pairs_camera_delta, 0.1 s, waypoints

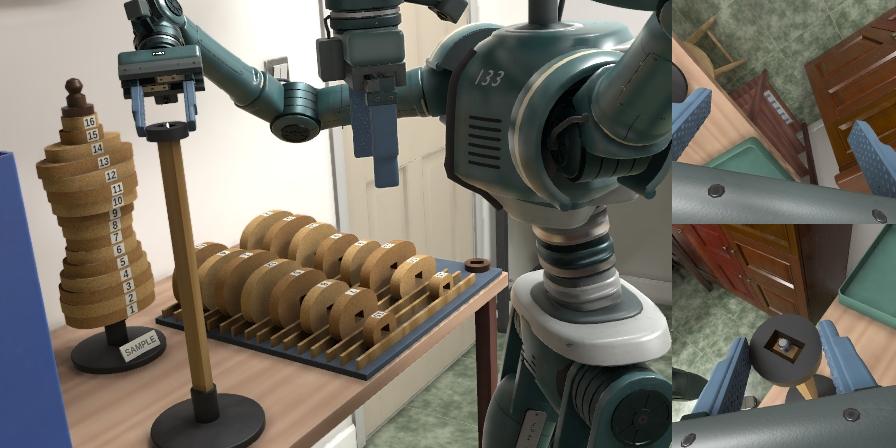R -223 -133 1100, 18 80 -57, -98 13 -12, 54. L 36 -62 786, 8 95 31, 13 30 -95, 110. Base. Camera 654, -8 -95 -31

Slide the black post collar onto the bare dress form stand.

R: position x=+6 y=+57 z=+19 rotation rx=+0.1 ry=+0.8 rz=+0.3 grip=-10 | L: position x=+0 y=+0 z=+0 | base forward=+0 left=+0 turn_left=+0.0
